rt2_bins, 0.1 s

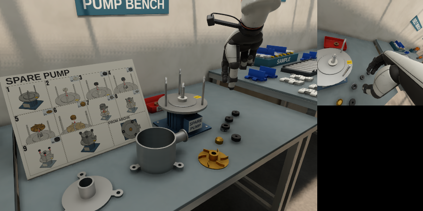R 494 13 203, 0 0 -100, 53 -85 0, 49, tips 22 32 177, 33 102 178, 9 102 178, -14 57 94, -30 55 85. Base. Camera 215 708 426, 61 -68 -41, -75 -66 -1

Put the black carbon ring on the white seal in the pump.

0 128 128 109 128 128 131 164 128 128 128 128 128 128 128 128 128 128 128 128 128 128 128 128 128 128
